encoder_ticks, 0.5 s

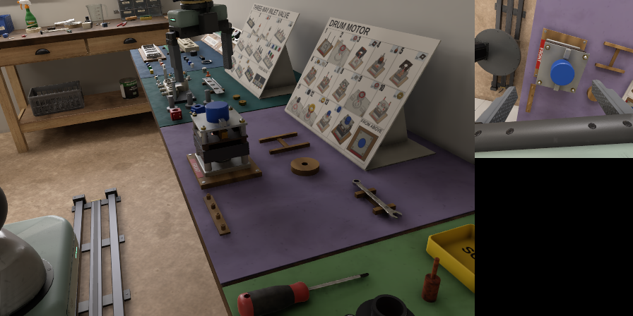R joints -32 13 -5 91 1 76 97, 463 226 237, 1 0 -100, 94 34 1, 110. Torso joints 458. Camera 300 -566 442, 24 86 -46, 95 -30 -7
1680,2191,1989,3083,2062,2914,3152,110,458

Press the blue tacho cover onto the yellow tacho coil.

1674,2171,1992,3069,2059,2950,3161,110,458
